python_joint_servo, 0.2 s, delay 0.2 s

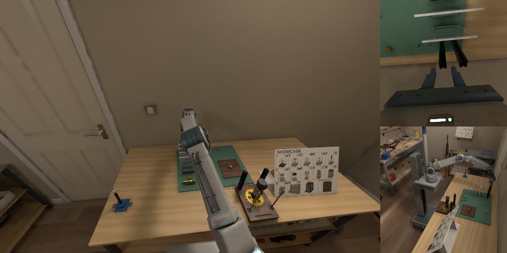R joints -18 61 -27 50 26 58 -6, 804 92 209, 28 2 -96, -4 100 1, 38. Torso joints 600. Base. Camera 12 142 811, 83 -7 -55, -9 -100 0
arm.servo_j([-0.317, 1.056, -0.472, 0.872, 0.461, 1.009, -0.105])
arm.gripper.move(0.038)
torso.move(0.600)
base.move(0.000, 0.000, 0.000)

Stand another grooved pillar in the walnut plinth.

arm.servo_j([-0.306, 1.114, -0.443, 0.906, 0.471, 0.918, -0.130])
